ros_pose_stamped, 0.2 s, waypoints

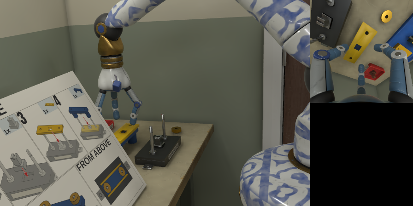R 582 -138 87, 0 1 -100, 100 1 0, 70, tips 0 -43 147, 37 22 147, -37 21 146. Base. Camera 153 714 408, 33 -90 -29, -94 -33 -7
pose: {position: {x: 0.5816, y: -0.1379, z: 0.0866}, orientation: {x: -0.703, y: -0.711, z: -0.004, w: 0.004}}
gripper: {position: 0.0696}
thumb: {thumb_x: 0.0000, thumb_y: -0.0429, thumb_z: 0.1465}
index: {index_x: 0.0367, index_y: 0.0217, index_z: 0.1468}
middle: {middle_x: -0.0371, middle_y: 0.0214, middle_z: 0.1465}
base: {forward: 0.0000, left: 0.0000, turn_left: 0.000}

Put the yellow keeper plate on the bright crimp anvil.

pose: {position: {x: 0.5821, y: -0.1381, z: 0.0859}, orientation: {x: -0.707, y: -0.707, z: -0.002, w: 0.002}}
thumb: {thumb_x: 0.0000, thumb_y: -0.0427, thumb_z: 0.1465}
index: {index_x: 0.0376, index_y: 0.0224, index_z: 0.1467}
middle: {middle_x: -0.0374, middle_y: 0.0214, middle_z: 0.1465}
base: {forward: 0.0001, left: 0.0000, turn_left: 0.000}
